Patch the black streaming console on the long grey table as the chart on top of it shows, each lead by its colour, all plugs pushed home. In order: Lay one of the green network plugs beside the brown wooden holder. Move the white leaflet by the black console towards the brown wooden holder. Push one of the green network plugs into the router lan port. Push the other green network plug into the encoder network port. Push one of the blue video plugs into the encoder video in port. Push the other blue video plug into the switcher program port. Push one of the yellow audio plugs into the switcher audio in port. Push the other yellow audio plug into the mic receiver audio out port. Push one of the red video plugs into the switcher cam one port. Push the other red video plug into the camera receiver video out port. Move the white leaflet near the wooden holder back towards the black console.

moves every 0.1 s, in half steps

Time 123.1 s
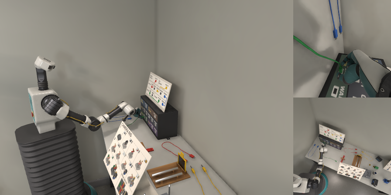C520 R482693657570565528466497594017t515525624i515571625m507543569r490540560l478540555e390671583

Rm500500503l500500502
Rm500500502r500500502
R490488499m500500502r500500502
R482480496r500500502l500500502
R480470483500504500500m500501502r500500502
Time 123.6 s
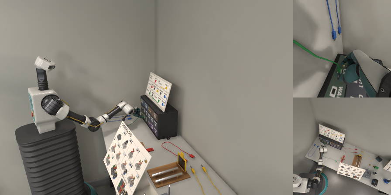C520 R480691656570565528466497594017t515524625i515570626m506543573r490540565l478540558e389672583

R484460465499508502500r500500502
R494454441501516504500l501500501
R501452418500526506500
R510454400500534506500
R513454389503540505500l500499501
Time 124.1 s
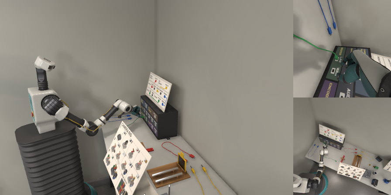C520 R481680636572568514486495599017t515524625i515569626m506544574r490540566l479540559e387678576

R508466385502544507500
R501480389499546508500
R492502394496548511500
R486520396493552515500
R478536400492556516500
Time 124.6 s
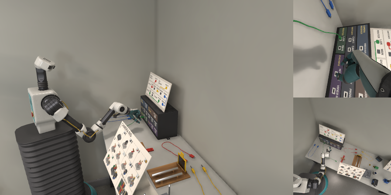C520 R480681607564575483528497596017t515524625i515569626m506544574r490540566l478539560e385685564

R474544401491558516500
R469544403491558514500
R464538404491560510500
R460530405492560506500
R457524406493560502500
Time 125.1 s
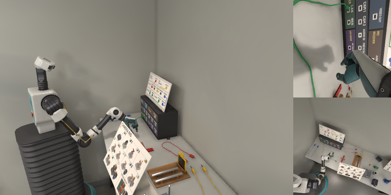C520 R470691581540578452571507570017t515524625i515569626m506544574r490540566l478539560e377691558

R456516410494560498500
R453512413494560494500
R453504424495554490500
R458500436493548489500
R467498453495536490500
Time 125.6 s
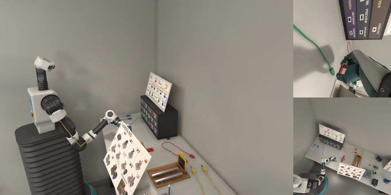C520 R459693561518574435596502530017t515524625i515569626m506544574r490540566l478539560e370695551

R478498472496524492500
R486496485
R493498496498504499500
hold
hold
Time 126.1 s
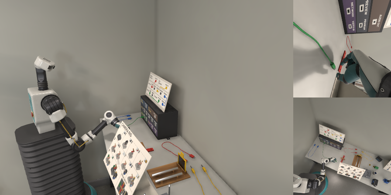C520 R457693558515573433597500522017t515524625i515569626m506544574r490540566l478539560e368696550

hold
hold
hold
R500496500
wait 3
R501506503501500498500
